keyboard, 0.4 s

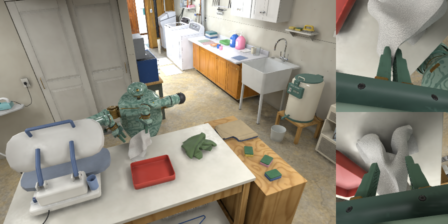R -425 1015 1343, 43 90 4, -8 0 100, 45. L -248 965 1353, -10 99 -9, -63 0 77, 5. Base. Camera 1162, -4 51 86, 100 8 0

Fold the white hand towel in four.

R> d16 r30 w12 e7 l6 L> d24 r34 s4 k1 q16 j1 x1
